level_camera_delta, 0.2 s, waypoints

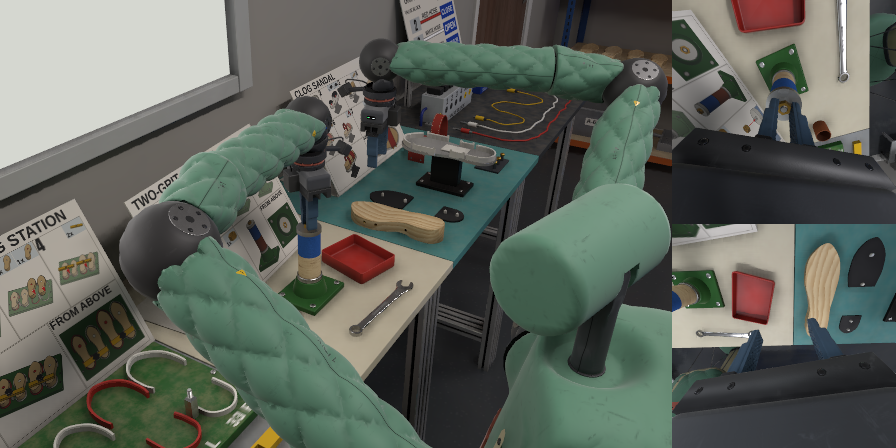R 94 602 1336, 0 100 0, 33 0 94, 64. L -48 653 1137, 0 100 0, 41 0 -91, 16. Camera 1681, 0 50 86, 100 -1 0

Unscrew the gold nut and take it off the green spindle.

R500500500 L500500499500444500493
